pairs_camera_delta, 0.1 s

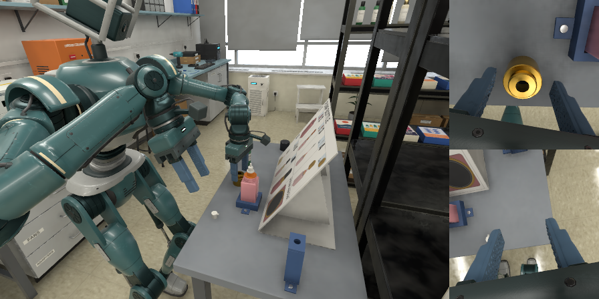R -56 60 505, 41 86 31, -28 44 -85, 51. L 53 79 831, 4 89 46, -51 41 -76, 65. Base. Camera 499, -3 -89 -46

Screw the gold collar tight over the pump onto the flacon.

R: position x=+0 y=+0 z=+0 | L: position x=-1 y=+15 z=+9 rotation rx=-0.1 ry=+0.0 rz=-0.1 | base forward=+0 left=+0 turn_left=+0.0
